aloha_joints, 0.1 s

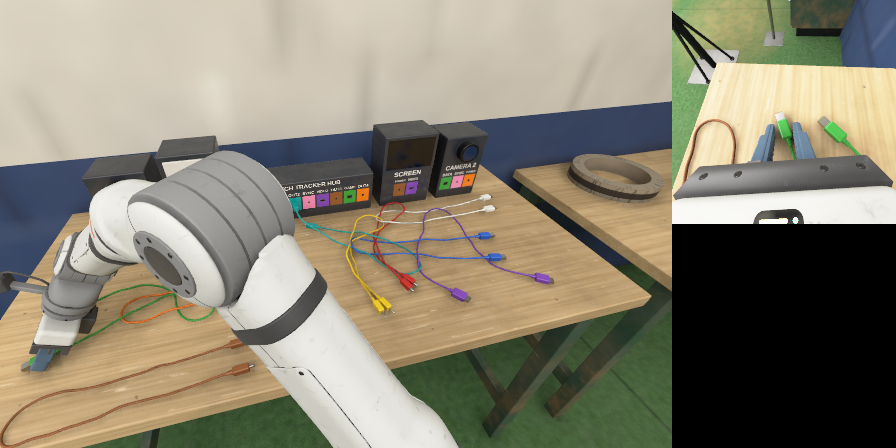R joints -49 32 94 50 40 -88, 398 566 16, -13 61 -78, 98 21 0, 25. Torso joints 335. Base. Head -12 38. Camera 8 133 530, 77 -16 -61, -20 -98 0
[-0.864, 0.555, 1.638, 0.876, 0.703, -1.531, 0.23, 0.335, 0.000, 0.000, 0.000, -0.202, 0.659]

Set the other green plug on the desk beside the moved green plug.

[-0.864, 0.555, 1.638, 0.876, 0.703, -1.531, 0.27, 0.335, 0.000, 0.000, -0.001, -0.201, 0.659]
